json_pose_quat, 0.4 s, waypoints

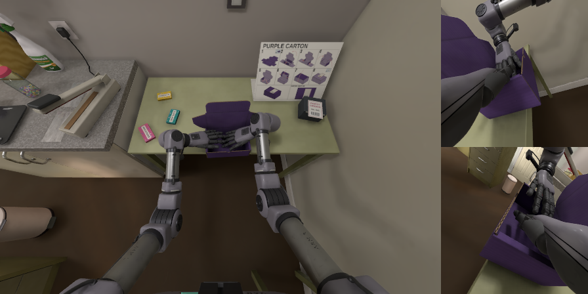R 549 -110 781, -4 -3 -100, 2 100 -3, 26, tips 56 104 74, 30 143 97, 5 146 109, -20 145 97, -44 123 85. L 531 64 794, 2 -31 -95, -33 89 -30, 28, tips 55 -104 75, 30 -141 100, 5 -153 102, -20 -145 97, -44 -119 89. Base. Head 0 66. Camera 219 0 1511, 41 0 -91, 0 -100 0
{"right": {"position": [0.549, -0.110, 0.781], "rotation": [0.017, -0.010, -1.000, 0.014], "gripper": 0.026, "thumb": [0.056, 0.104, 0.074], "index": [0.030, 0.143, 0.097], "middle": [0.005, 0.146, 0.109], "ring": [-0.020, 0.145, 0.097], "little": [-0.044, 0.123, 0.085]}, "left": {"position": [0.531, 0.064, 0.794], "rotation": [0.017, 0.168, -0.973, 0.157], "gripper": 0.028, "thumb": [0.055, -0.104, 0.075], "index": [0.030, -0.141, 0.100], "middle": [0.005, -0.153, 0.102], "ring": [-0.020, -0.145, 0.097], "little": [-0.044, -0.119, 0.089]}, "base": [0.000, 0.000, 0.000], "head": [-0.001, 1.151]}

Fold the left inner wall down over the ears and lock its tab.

{"right": {"position": [0.585, -0.113, 0.777], "rotation": [0.017, -0.030, -0.999, 0.035], "gripper": 0.011, "middle": [0.005, 0.136, 0.118], "little": [-0.044, 0.124, 0.084]}, "left": {"position": [0.571, 0.066, 0.793], "rotation": [0.024, 0.158, -0.975, 0.155], "gripper": 0.027, "thumb": [0.053, -0.105, 0.074], "index": [0.031, -0.143, 0.097], "ring": [-0.021, -0.145, 0.097], "little": [-0.044, -0.121, 0.086]}}
